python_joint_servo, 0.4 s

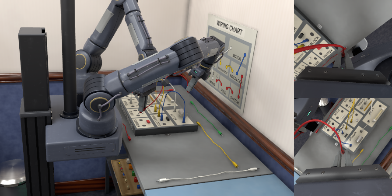R joints 6 56 48 72 -32 82 -88, 496 -4 235, -26 30 -92, 75 66 0, 11. L joints -38 38 14 116 -26 51 27, 270 -37 165, -6 6 -100, -73 -69 0, 10. Torso joints 534. Base. Camera -102 -1333 750, 27 89 -37, 96 -27 6
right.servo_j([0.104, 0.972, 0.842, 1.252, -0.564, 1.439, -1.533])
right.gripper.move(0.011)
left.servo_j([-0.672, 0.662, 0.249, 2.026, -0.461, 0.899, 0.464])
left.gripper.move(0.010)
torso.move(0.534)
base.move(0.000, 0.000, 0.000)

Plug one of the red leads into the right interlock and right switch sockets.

right.servo_j([0.126, 0.872, 0.884, 1.389, -0.471, 1.316, -1.284])
right.gripper.move(0.000)
left.servo_j([-0.547, 0.482, 0.282, 2.205, -0.565, 0.703, 0.245])
left.gripper.move(0.000)
